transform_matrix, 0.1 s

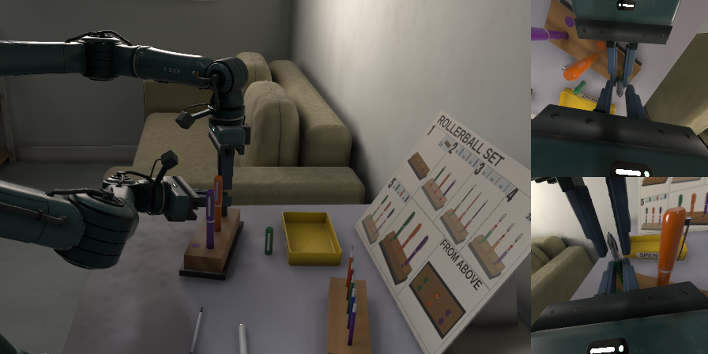R 548 169 81, 96 19 -19, 19 -98 1, 13. L 550 170 121, -1 0 -100, -3 100 0, 23. Base. Camera 358 -798 548, 25 89 -39, 97 -25 5
right matrix: 0.186 0.195 0.963 0.548 0.052 -0.981 0.188 0.169 0.981 0.015 -0.193 0.081; gripper: 0.013
left matrix: -1.000 -0.029 -0.005 0.550 -0.029 1.000 0.003 0.170 0.005 0.003 -1.000 0.121; gripper: 0.023
base: 0.000 0.000 0.000

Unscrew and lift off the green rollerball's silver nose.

right matrix: 0.187 0.194 0.963 0.548 0.053 -0.981 0.187 0.169 0.981 0.016 -0.193 0.081; gripper: 0.000
left matrix: -0.892 0.451 -0.003 0.550 0.451 0.892 0.005 0.170 0.005 0.003 -1.000 0.121
